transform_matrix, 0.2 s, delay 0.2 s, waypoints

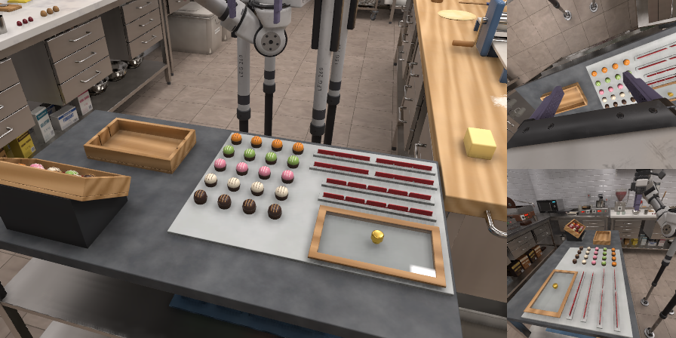R 491 59 327, 0 0 -100, 0 100 0, 110. Base. Camera 1435 480 603, -74 -33 -59, -41 91 0
matrix: -1.000 -0.001 0.000 0.491 -0.001 1.000 0.001 0.059 0.000 0.001 -1.000 0.327; gripper: 0.110
base: 0.000 0.000 0.000

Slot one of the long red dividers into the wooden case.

matrix: -1.000 -0.001 0.000 0.491 -0.001 1.000 0.000 0.059 0.000 0.000 -1.000 0.327
base: 0.048 0.046 0.043
